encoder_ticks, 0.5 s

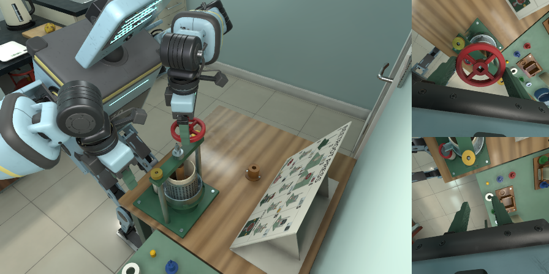R joints 160 55 -98 104 -59 101 147, 454 -272 1091, 2 13 -99, 100 -7 1, 43. L joints 155 -2 -93 69 122 -98 104, 471 -67 1094, -1 0 -100, 52 -85 0, 88. Torso joints 333. Base. Camera 830 -473 1578, -43 58 -69, 82 58 -3
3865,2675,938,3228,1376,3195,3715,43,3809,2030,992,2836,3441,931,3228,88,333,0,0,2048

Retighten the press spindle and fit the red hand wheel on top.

3828,2767,935,3153,1306,3241,3561,43,3802,1992,1000,2844,3439,953,3271,79,333,0,0,2048
